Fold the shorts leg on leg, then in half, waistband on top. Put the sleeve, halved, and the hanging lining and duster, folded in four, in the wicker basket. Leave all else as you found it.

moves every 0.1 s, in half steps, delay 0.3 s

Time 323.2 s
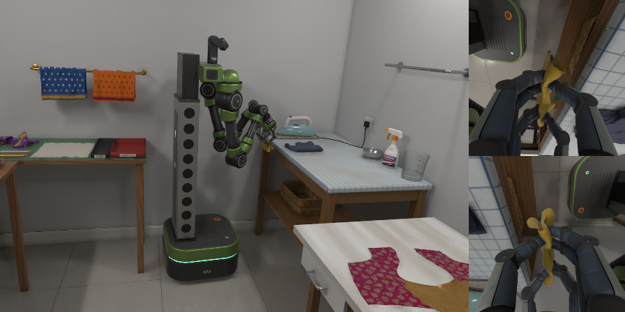C518 R564660818502599512404505472000t500493642i512508645m488508645e512676769 L558660838507599491594496533000t500506643i512492645m488491645e488676850

R497554499e500554500 L499554498e500554500
R497552499e501554502 L497554499e500554500
R499554498e500554500 L497554499e500554500
R499552498e500554500 L498552501e500554500
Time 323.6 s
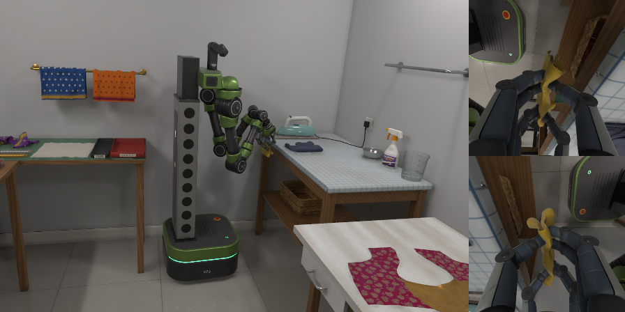C518 R564668818502599512404505472000t500493642i512508645m488508645e512683769 L558668838507599491594496533000t500506643i512492645m488491645e488683850

R499552498e500554500 L500552500e500554500
R499550498e501552502 L500550500e503552501
R499550498e501552502 L498550501e502552499
R500552500e500554500 L497552499e500554500
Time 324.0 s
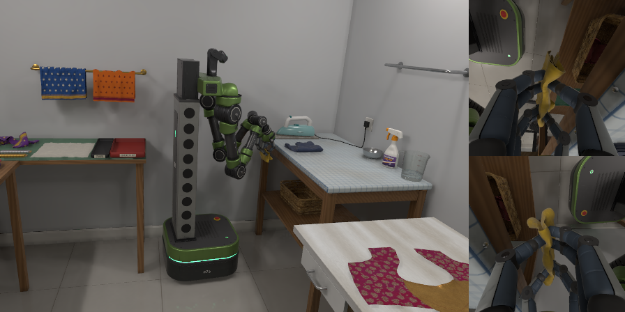C518 R564677818502599512404505472000t500493642i512508645m488508645e512692769 L558677838507599491594496533000t500506643i512492645m488491645e488692850

R498552501e501554502 L497552499e500554500
R497554499e500554500 L497554499e500554500
R497554499e499554498 L498554501e500554500
R499552498e500554500 L498552501e502554499
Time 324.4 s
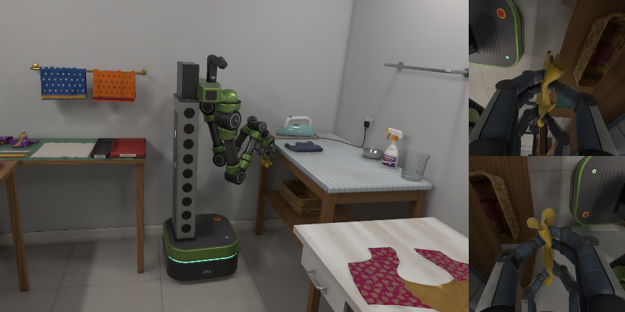C518 R564687818502599512404505472000t500493642i512508645m488508645e512703769 L558687838507599491594496533000t500506643i512492645m488491645e488703850

R499552498e501554502 L500552500e503554501
R499554498e500554500 L500554500e500554500
R499552498e500554500 L498552501e500554500
R500554500e500554500 L497552499e498554501
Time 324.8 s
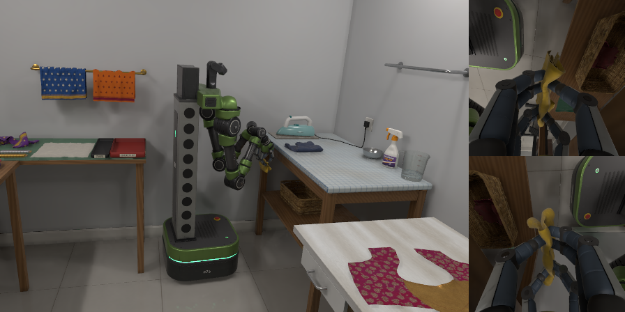C518 R564696818502599512404505472000t500493642i512508645m488508645e512712769 L558696838507599491594496533000t500506643i512492645m488491645e488712850

R500552500e500554500 L497552499e500554500
R498552501e501554502 L498552501e500554500
R497550499e501554502 L498552501e502554499
R497554499e500554500 L498554501e500554500
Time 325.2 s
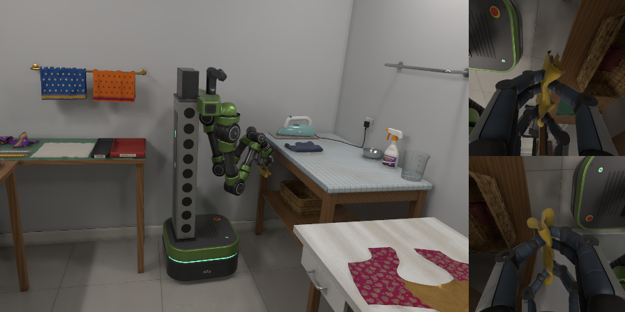C518 R564704818502599512404505472000t500493642i512508645m488508645e512719769 L558704838508599491594496533000t500506643i512492645m488491645e488719850

R499554498e500554500 L500552500e500554500
R499550498e503552501 L500550500e504552500
R499542498e507550508 L500542500e510550497
R499534498e509544508 L497534499e512544498
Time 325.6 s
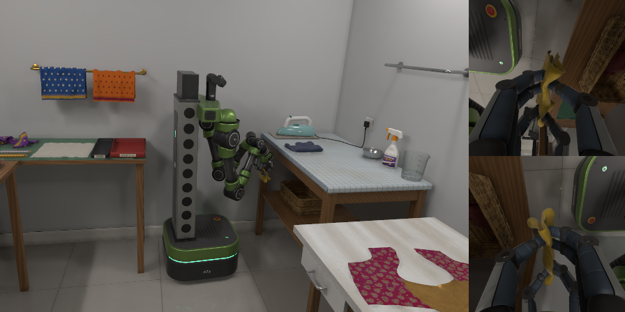C518 R564714818502599512404505472000t500493642i512508645m488508645e512730769 L558714838507599491594496533000t500506643i512492645m488491645e488730850

R500526500e507534508 L497526499e510534497
R500518500e504522502 L497518499e504522500
hold
hold
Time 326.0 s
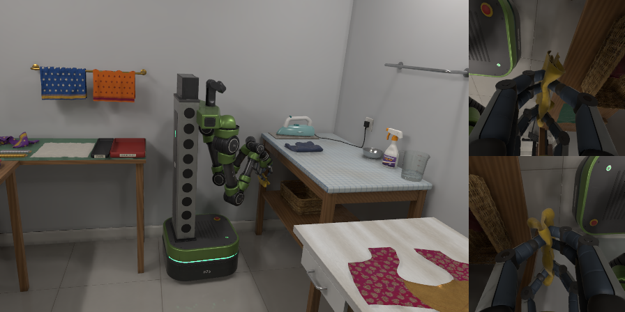C518 R564721818502599512404505472000t500493642i512508645m488508645e513738770 L558721838508599491594496534000t500506643i512492645m488491645e490738849

hold
hold
R499500498 L499500503
R501500497501500497500 L503500505501500497500
R503502498500500493500 L506502506502500492500
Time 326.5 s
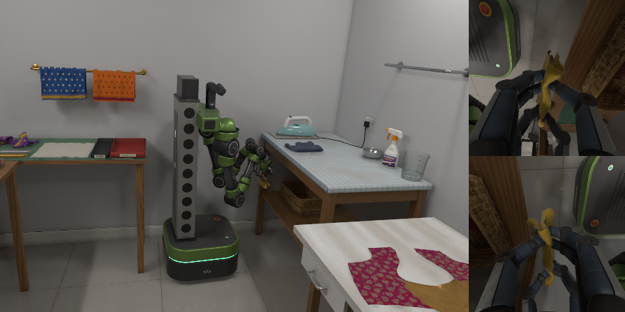C518 R564723818502599512404505472000t500493642i512508645m488508645e513739770 L558723838507599491594496533000t500506643i512492645m488491645e490739849

R507502500501500490500 L508504507503500489500
R513504502503500485500 L511504507505500485500
R516506504505500481500 L514506508505500481500
R522508506507500475500 L519508510508500477500
R526508508507500473500 L523508512507498473500
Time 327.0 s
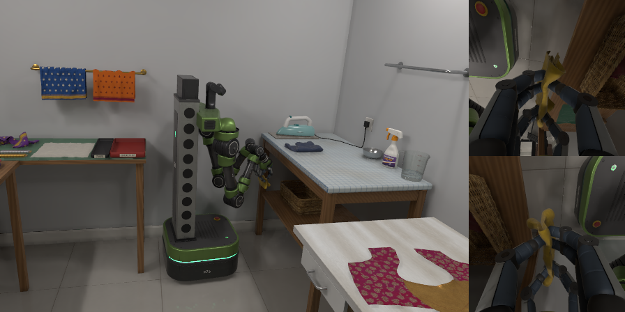C518 R565723818505599512404508472000t500493642i512508645m488509645e512739769 L559723839511599492594493533000t500506643i512492645m488491645e489739850

R528508509508500470500 L529510514508498470500
R533510509508500470500 L531510514509500467500
R535512510508500470500 L534510515510500469500
R538512510510500469500 L536510514510500469500
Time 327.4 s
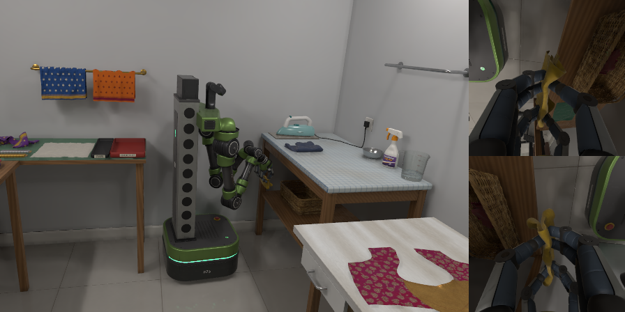C518 R569724820518597516407522472000t500493642i512508645m488509645e507741764 L563724840524597496592478533000t500507643i512492645m488491645e481741851

R538510510509500467500 L538510515508500470500
R538510510508500470500 L538510515508500470500
R541510511508500470500 L539510517508500470500
R544512512508500470500 L541512516508498470500
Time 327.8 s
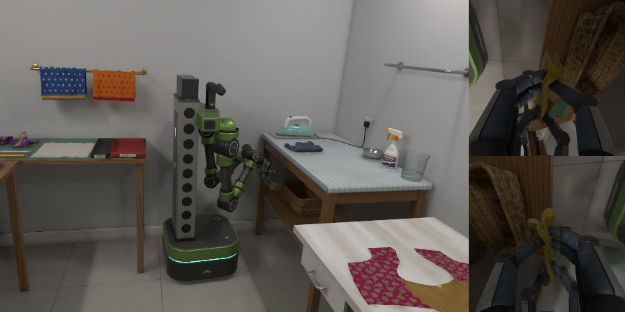C518 R576726822534592521412539474000t500493642i512508645m488509645e501742757 L570726843540591501587461531000t500507643i512492645m488491645e472743854

R544512512508500470500 L544512516508500470500
R545510511506500471500 L544512516509500472500
R546510513507500473500 L547510517509500472500
R548510512507500473500 L547510517508500474500
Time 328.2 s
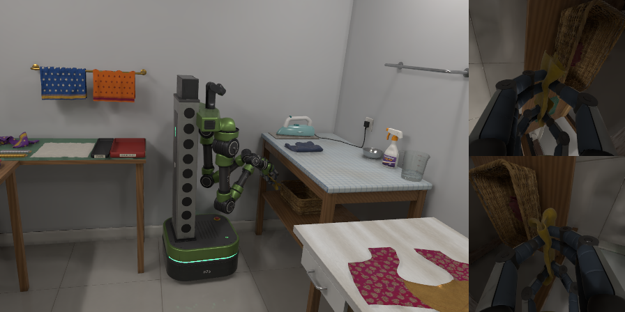C518 R583728824549583526420554476000t500493642i512508645m488509645e497743753 L577728845555584505579446529000t500507643i512492645m488491645e466743856

R551508512507500475500 L549508518507500475500
R551506512506500478500 L551506517506500478500
R554504513505500481500 L552504519505500481500
R555502515504500484500 L555502519504500484500
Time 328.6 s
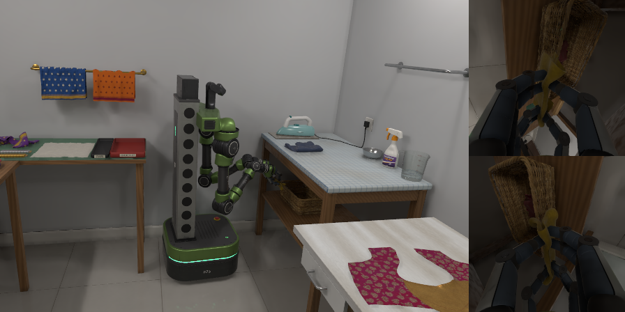C518 R591729827561574529429567479000t500493642i512508645m488509645e496743751 L585729848566574509570434526000t500507643i512492645m488491645e463743856

R559500515504500486500 L558500520504498486500
R562500515504500486500 L560500521504498486500
R563500517502500487500 L560500521504500486500
R564500516503500489500 L561500523505500488500
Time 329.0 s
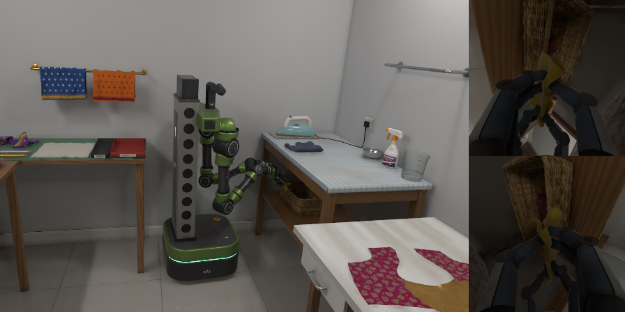C518 R599730830567567531435574480000t500493642i512508645m488509645e497743752 L593730850573567511564427524000t500507643i512492645m488491645e465743856

R563500517504500491500 L563498522504500491500
R564500516502500492500 L563498522502500492500
R563500517 L562498520
R562500515500500496500 L560500521
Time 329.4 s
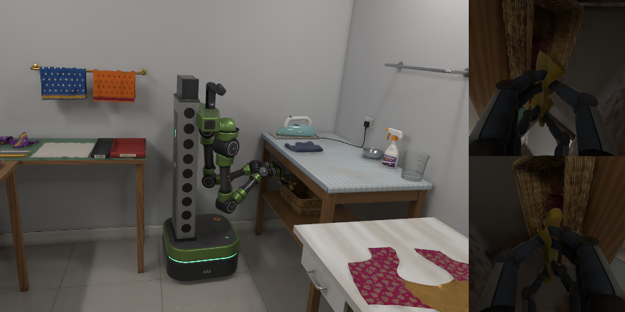C518 R609730833571562532440578482000t500493642i512508645m488509645e502743756 L603730854578562512558422523000t500507643i512492645m488491645e471743855

R562500515 L559502522
R560504516500500500500 L560504521
R560508516499500503500 L559508522499498503500
R559512515499502505500 L558512520499498505500
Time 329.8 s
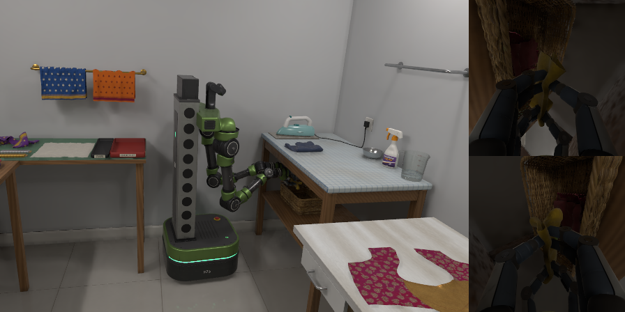C518 R621731837573559533443580482000t500493642i512508645m488509645e510741762 L615730857580559513556420522000t500507643i512492645m488491645e481741854

R559516515498502508500 L558516520498500508500
R559520515498500508500 L558518520498500508500
R556522514497500511500 L555522519499500510500
R554524513497500511500 L551524517499500510500
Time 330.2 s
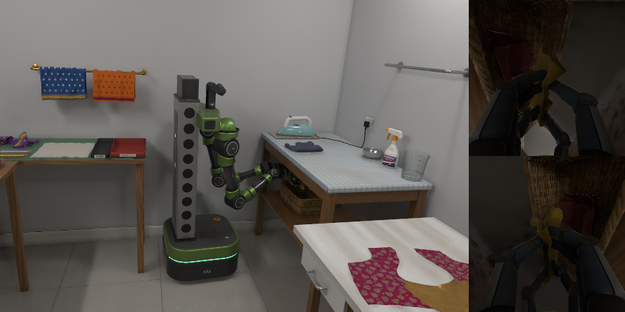C518 R631732840572561533442579482000t500493642i512508645m488509645e517739768 L625732860578561513557421523000t500507643i512492645m488491645e490739855

R548524512497500511500 L547524517497500511500
R545524511496500509500 L544524516497500511500
R543526510496500509500 L541526516497498511500
R540528509497500511500 L537530513497498511500
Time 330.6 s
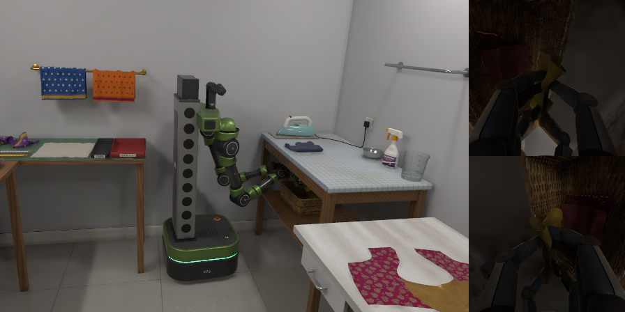C518 R640737843569565532437575481000t500493642i512508645m488509645e525736772 L634736863575565512562425524000t500507643i512492645m488491645e499736855

R537532509497500511500 L535532512497500511500
R534534508497500511500 L533534513497500511500
R529536506497500511500 L530536513497500511500
R526536506497502511500 L528536512497500511500
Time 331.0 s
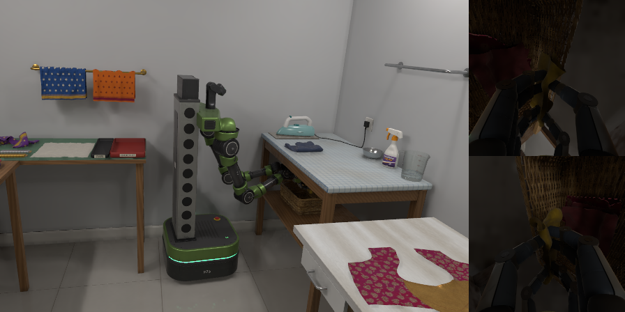C518 R647742845565570531433571479000t500493642i512508645m488509645e531732775 L641741865571570511566429525000t500507643i512492645m488491645e506733856

R523534503497502511500 L521532509497500511500
R520528502496500509500 L517530509497500511500
R514524501498500508500 L513524506498500508500
R510520501497500506500 L510520506499500505500
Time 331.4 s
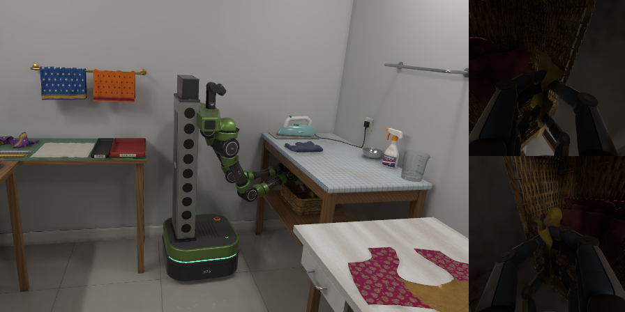C518 R651747846561574529429567478000t500493642i512508645m488509645e534730777 L645747867567574509570434526000t500507643i512492645m488491645e510731856

R507514500 L505514504500500504500
R504510500498500504500 L502508503
hold
hold
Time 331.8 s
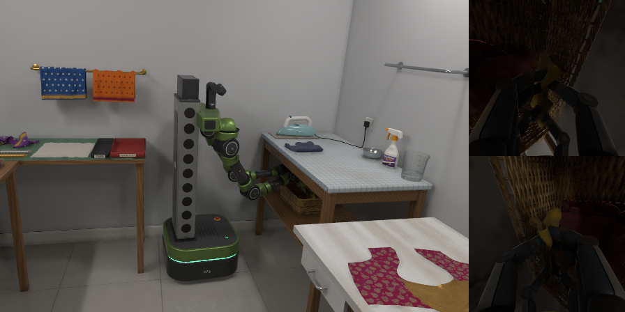C518 R654752847557578528425563477000t500493642i512508645m488509645e538727779 L648752868563578508574438527000t500507643i512492645m488491645e514728857

R501498497
hold
L499498503
hold
